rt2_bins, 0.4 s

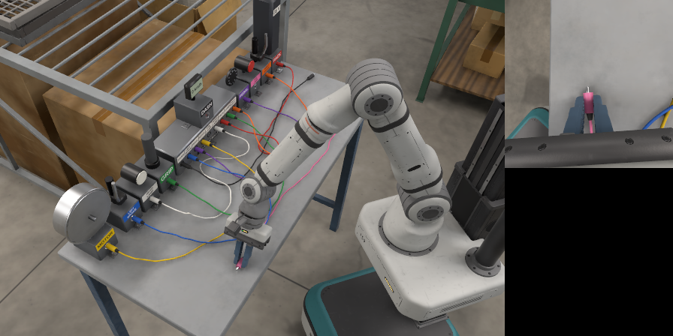R 535 -46 855, 30 29 -91, 71 -71 0, 12. Base. Camera 711 588 1956, -21 -63 -75, -95 31 0

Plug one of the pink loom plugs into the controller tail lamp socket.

0 130 123 163 128 128 110 254 128 128 128
